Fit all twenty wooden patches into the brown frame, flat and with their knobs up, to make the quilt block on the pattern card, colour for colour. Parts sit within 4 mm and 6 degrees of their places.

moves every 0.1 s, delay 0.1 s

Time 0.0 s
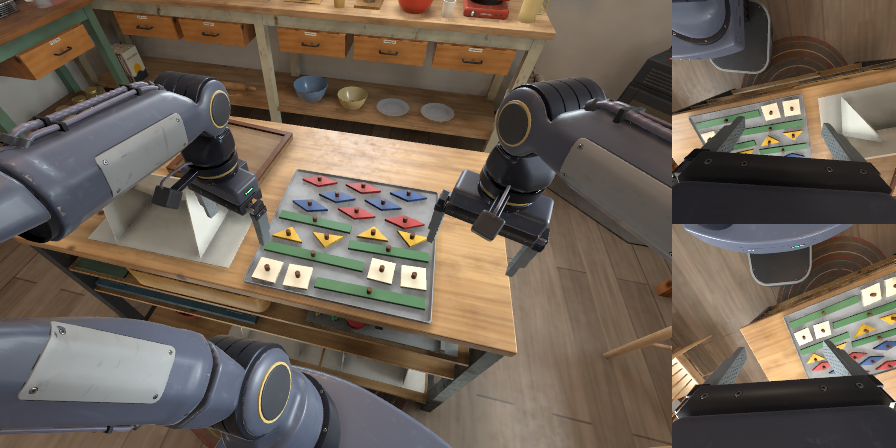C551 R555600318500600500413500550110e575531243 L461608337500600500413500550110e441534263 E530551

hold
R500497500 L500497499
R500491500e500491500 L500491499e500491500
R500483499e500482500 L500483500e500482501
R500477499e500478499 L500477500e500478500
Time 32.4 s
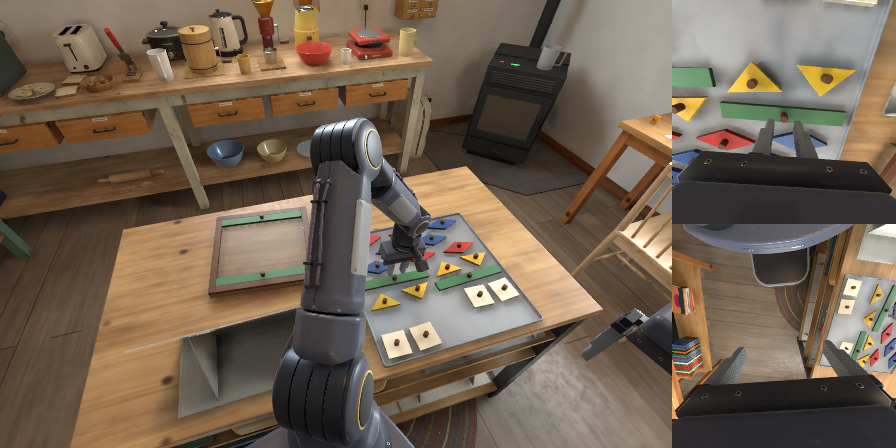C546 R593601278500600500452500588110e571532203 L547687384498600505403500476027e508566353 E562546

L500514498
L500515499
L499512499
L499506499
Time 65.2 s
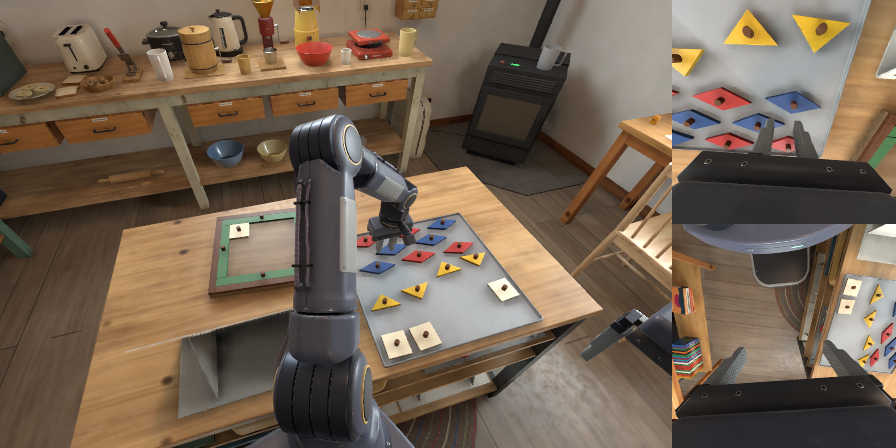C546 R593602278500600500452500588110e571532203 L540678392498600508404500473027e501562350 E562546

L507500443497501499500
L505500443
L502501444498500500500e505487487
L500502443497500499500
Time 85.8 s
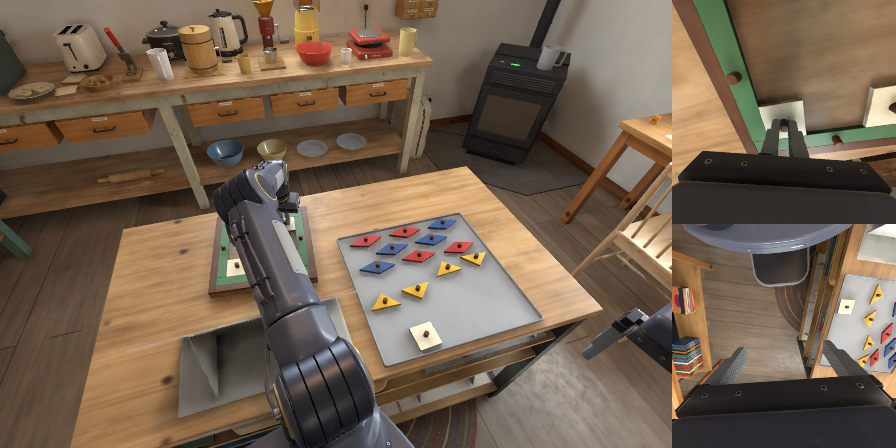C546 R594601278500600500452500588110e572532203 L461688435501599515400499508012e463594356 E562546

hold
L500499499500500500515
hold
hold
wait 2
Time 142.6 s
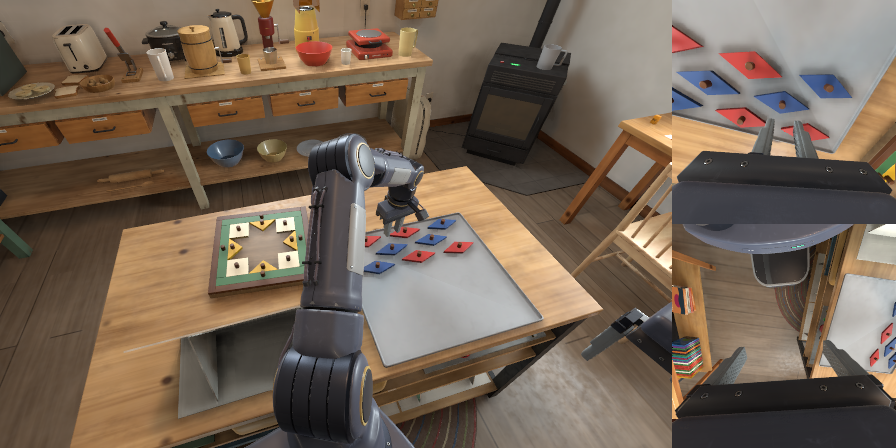C546 R593601278500600500452500588110e571532203 L550677414498600504409500458027e508578360 E562546

L522499498501509500500
L510499499500504500500
hold
hold
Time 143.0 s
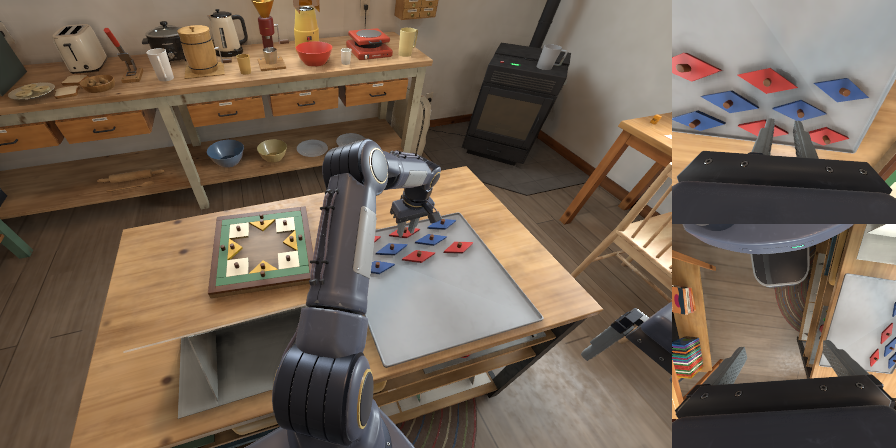C546 R593601278500600500452500588110e571532203 L556677414498600505406500466027e512580360 E562546

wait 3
L498500500
hold
hold
L499499499
hold
B501500500
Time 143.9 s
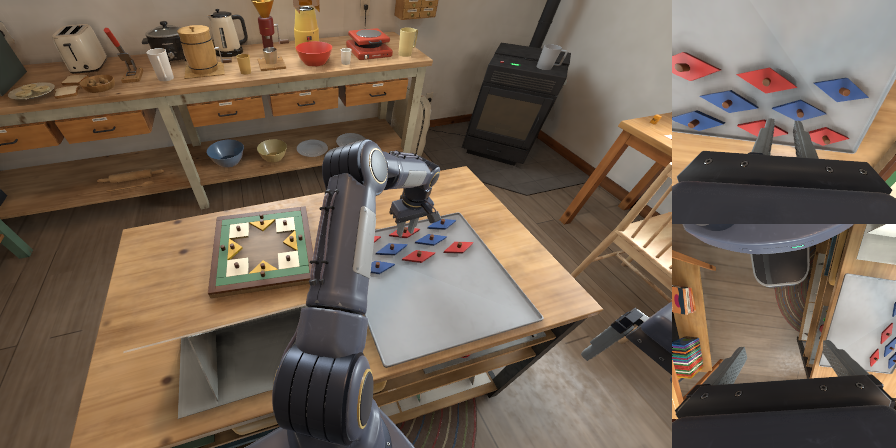C546 R593601278500600500452500588110e571532203 L556677414498600505406500466027e512580360 E562546

B509498500
B524496500
B538494501
B547493501
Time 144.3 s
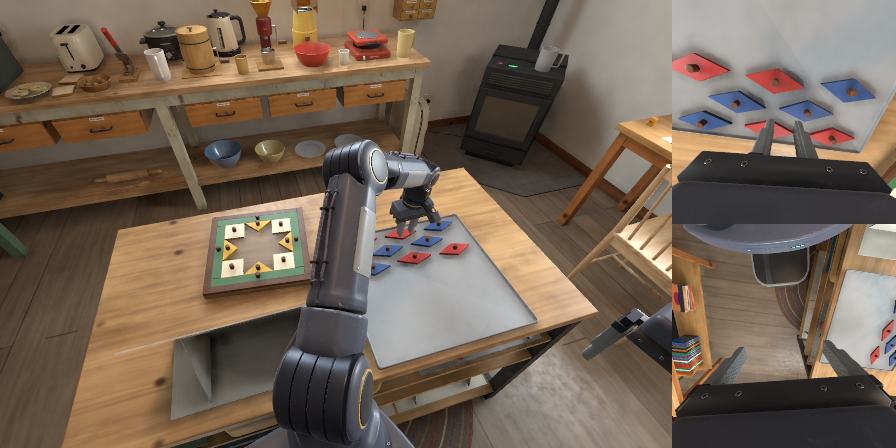C546 R594601278500600500452500588110e572532204 L557677414498600505406500466027e513580361 E562546

B547492501
B540493500
B526496500
hold
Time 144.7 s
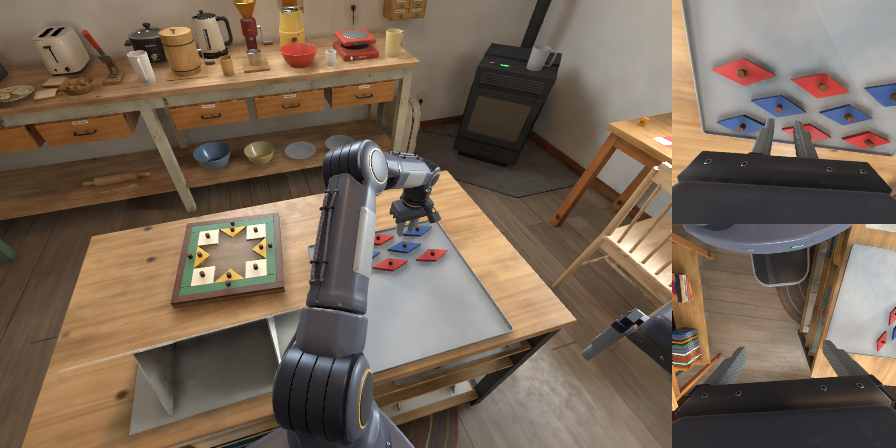C546 R593602277499600500452500588110e569532202 L555678413498600505406499466027e509580359 E562546

hold
hold
hold
hold
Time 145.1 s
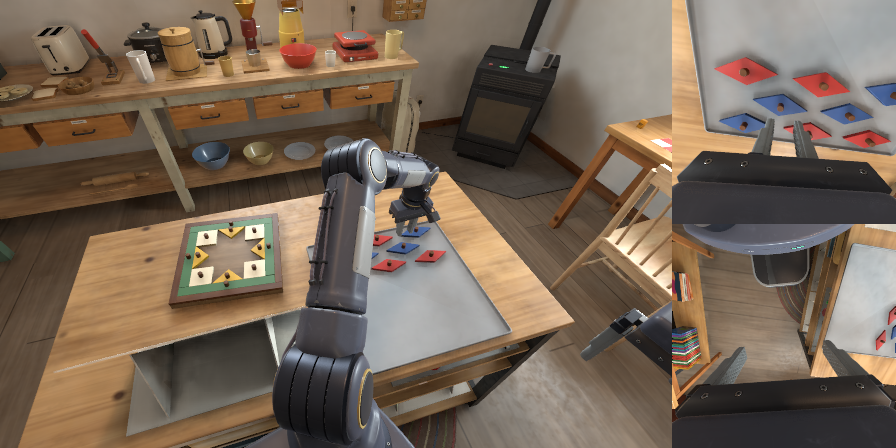C546 R593601278500600500452500588110e571532203 L556677414498600505406500466027e512580360 E562546

hold
hold
L500508499
L502517499
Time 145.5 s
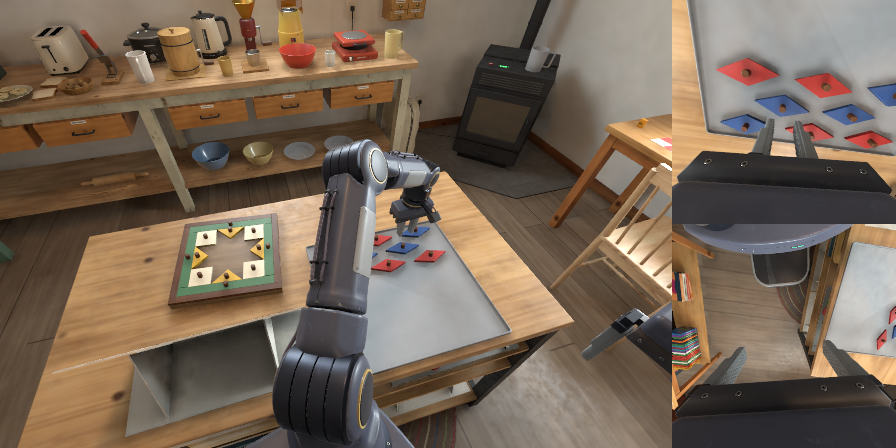C546 R593601278500600500452500588110e571532203 L556680414498600504406500466027e512581360 E562546

L502520499
L500518500
L499511500
hold
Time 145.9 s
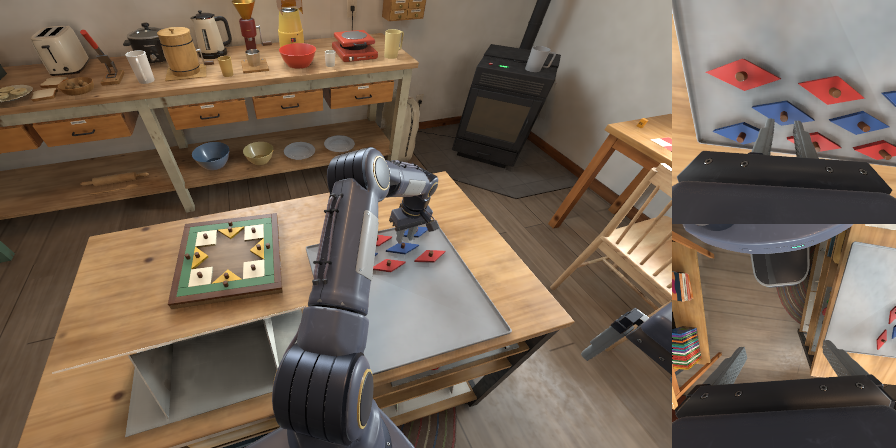C546 R593601278500600500452500588110e571532203 L557687414498600504406500466027e514586362 E562546

hold
hold
hold
L500507499501501500500
L500514498
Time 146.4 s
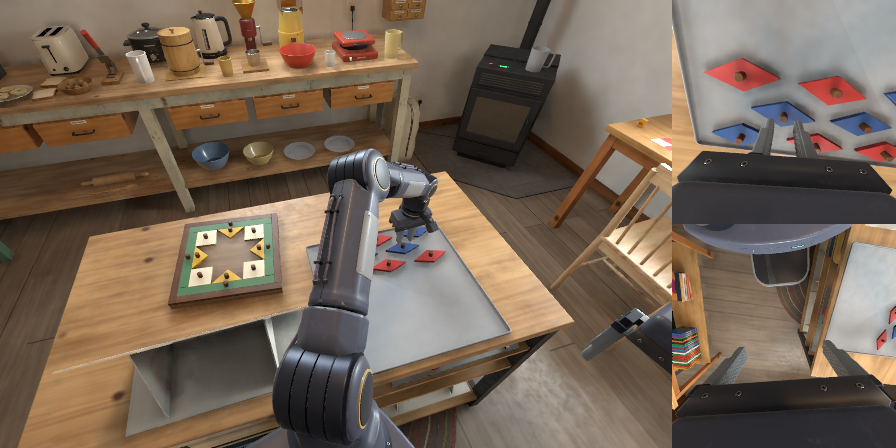C546 R593601278500600500452500588110e571532203 L557688414498600505406500466027e514586362 E562546

L500515498500501500500
L500511499
L499506499
hold
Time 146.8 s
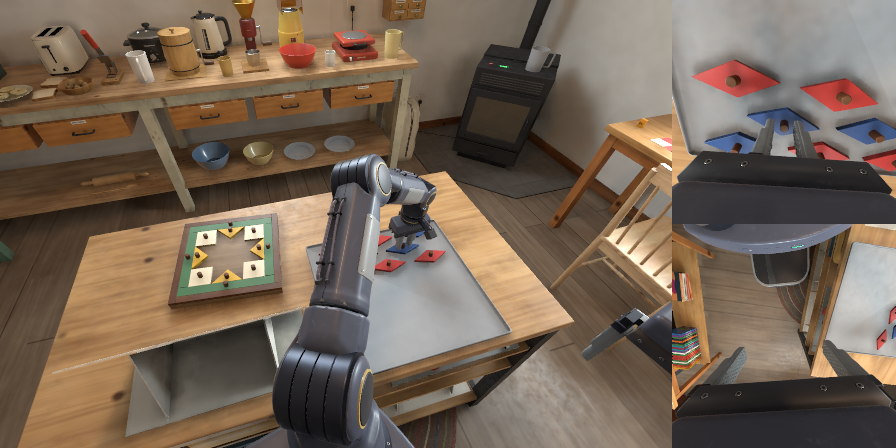C546 R593601278500600500452500588110e571532203 L557693413498600505406500467027e515589363 E562546

L499500499
L499500500500500500481
hold
hold
hold
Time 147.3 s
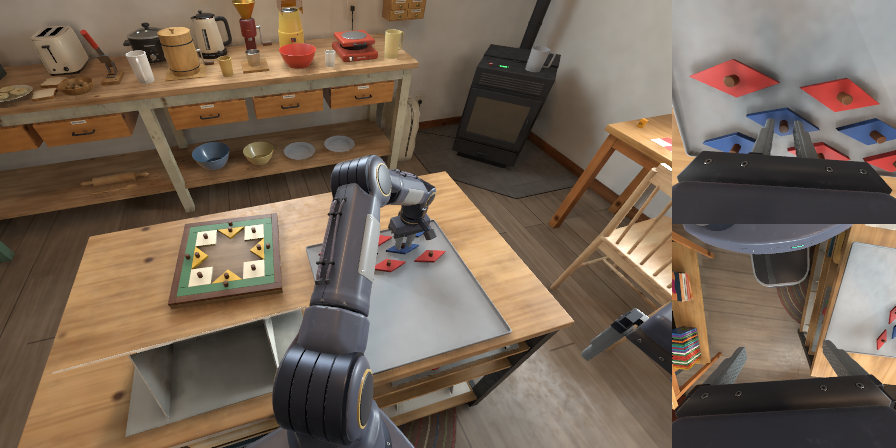C546 R593601278500600500452500588110e571532203 L557693414498600505406500467027e515590363 E562546

hold
hold
L500497499
L500488499
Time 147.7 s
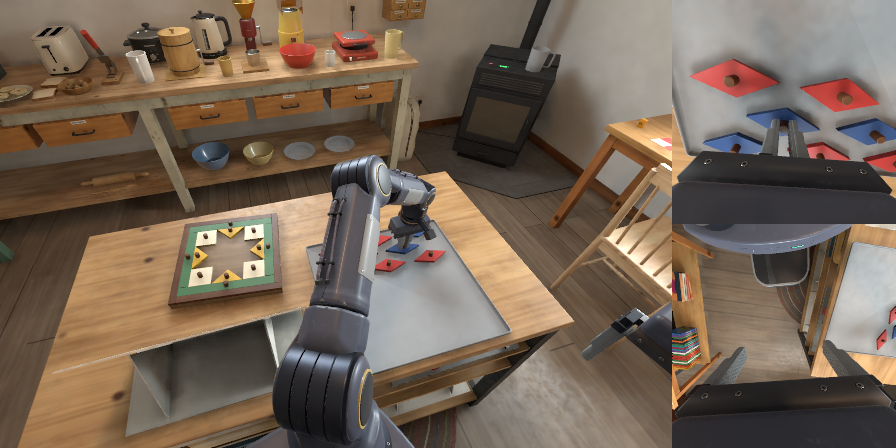C546 R593601278500600500452500588110e571532203 L557693414498600505406500467012e515589363 E562546

L498478499
L489471499500501499500
L479469499500503499500
L464476498500504500500e471478494
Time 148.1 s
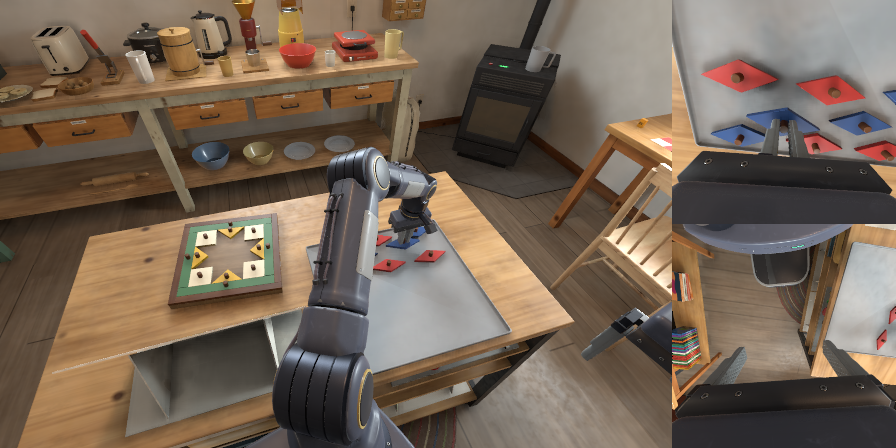C546 R593601278500600500452500588110e571532203 L554683413499600506405501468012e510580360 E562546

L452485497500504500500
L445492498499504500500
L445496498499504500500
L443499498500504500500
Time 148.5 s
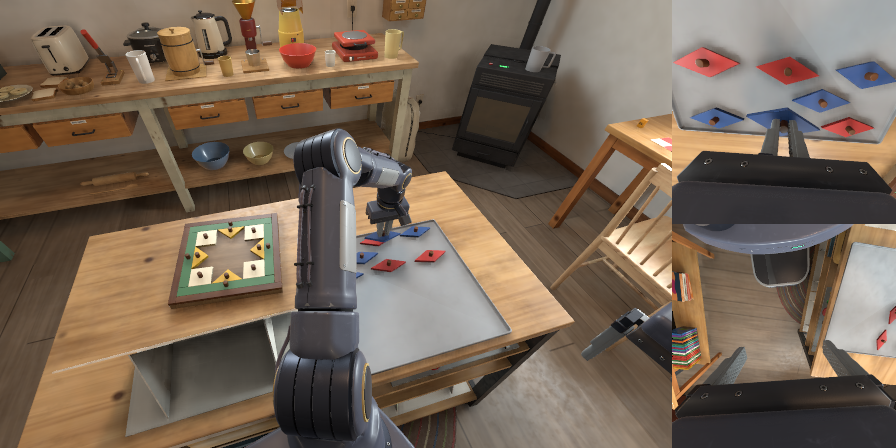C546 R593601278500600500452500588110e571532203 L533677413499600505403501474012e495573357 E562546

R500500499 L443500497500504500500
L444499497500504501500e469494491
L445499498500505501500
L443500497500505500500
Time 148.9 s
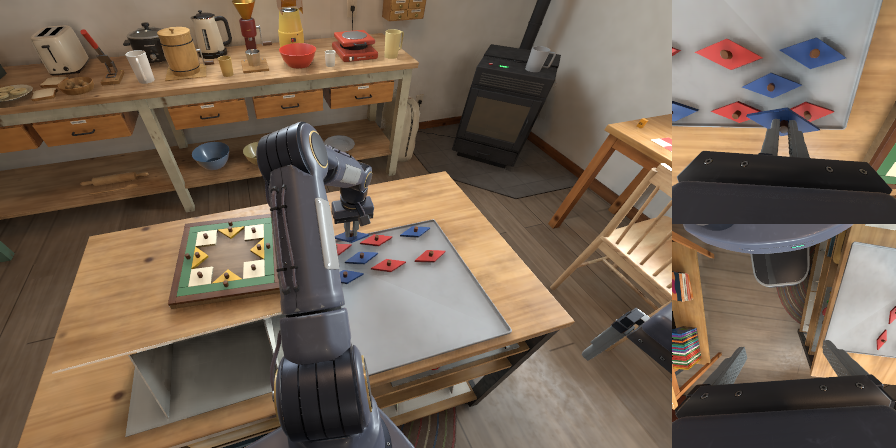C546 R594601278500600500452500588110e571532203 L509677412499600505402500481012e482569353 E562546

L444499497500504500500
L446499497500504500500
L445499498500504500500
L445500498500504500500
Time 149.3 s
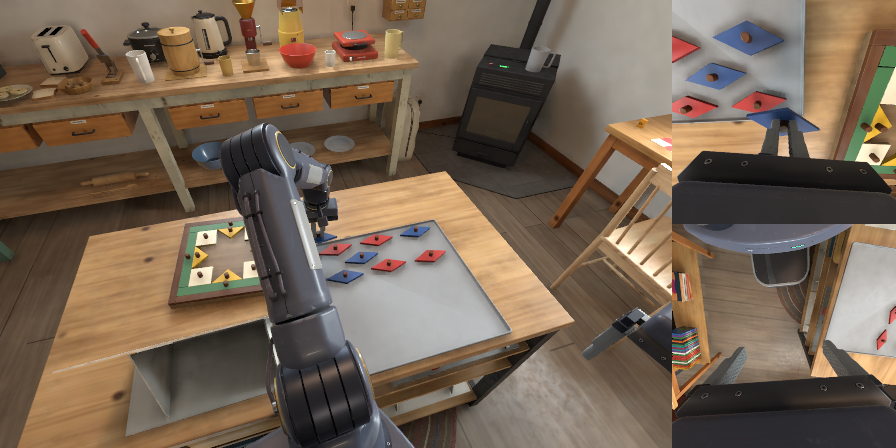C546 R594601278500600500452500588110e571532203 L484677411500600505401500488012e470568348 E562546

L444500497500504500500e472506491
L444499497500504500500
L444500497500505500500
L444500497500505500500
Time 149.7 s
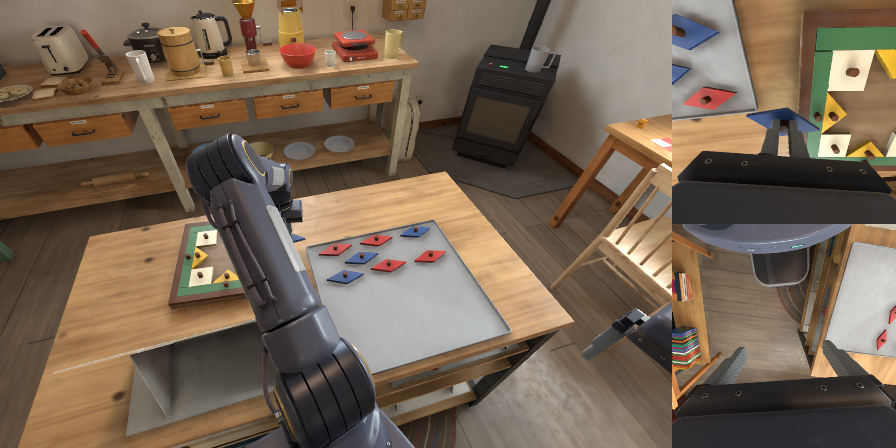C546 R594602278500600500452500588110e572532203 L457678409500600505400500495012e459572344 E562546

L445499498501504500500
L443499498501504501500
L445500497500504501500
L445501497500504500500e478523494
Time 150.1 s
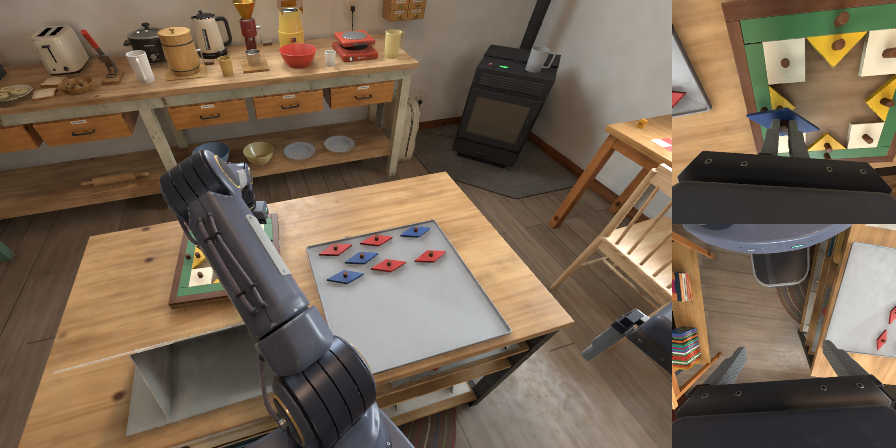C546 R594601278500600500452500588110e572532203 L435678409500600506400500501012e450578341 E562546

L447501498500504500500e479526495
L454503498500504500500
L463505498501503501500
L474508498501502501500
